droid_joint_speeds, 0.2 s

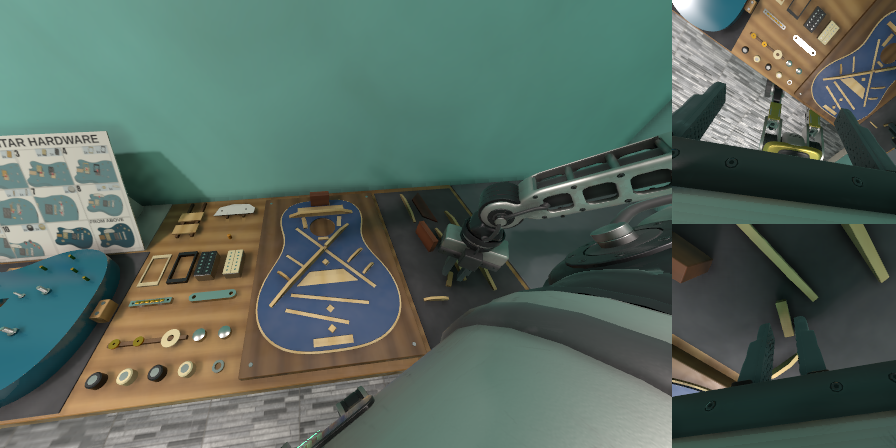R joints 24 109 -69 130 -106 46 89, 207 -421 35, 0 0 -100, -84 -54 0, 22. L joints 148 15 -132 58 146 -105 30, 458 159 497, 0 0 -100, 0 -100 0, 110. Torso joints 420. Base. Head -31 46. Camera 109 -41 492, 59 -35 -72, -51 -86 0

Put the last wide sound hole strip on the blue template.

[-0.02, -0.03, -0.04, -0.05, -0.03, -0.06, -0.02, 0.80, 0.00, 0.00, 0.00, 0.00, 0.00, 0.00, 0.00, 0.00, 0.000, 0.000, 0.000, 0.00, 0.00, 0.00]
